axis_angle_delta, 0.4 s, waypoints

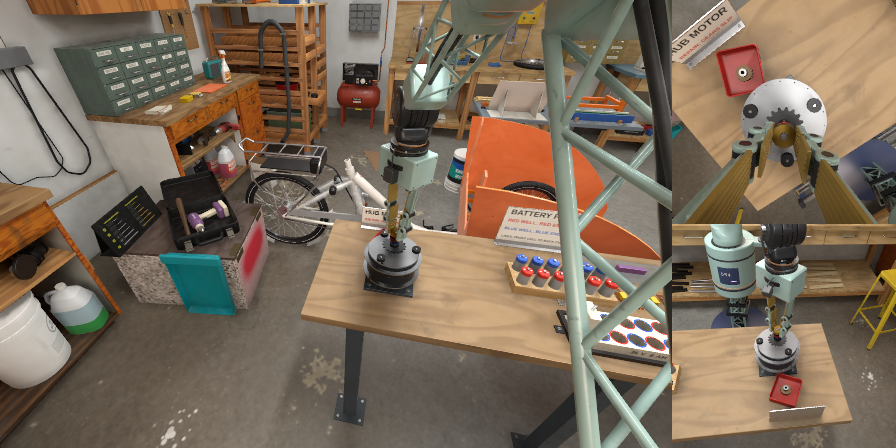R 760 326 198, 0 0 -100, -57 -82 0, 32. Base. Camera 61 241 732, 74 29 -60, 36 -93 0

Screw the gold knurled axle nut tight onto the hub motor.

position: 0.0 0.0 -0.2; rotation: 0.00 0.00 -1.00 39.0; gripper: 0.0
base: 0.0 0.0 0.0
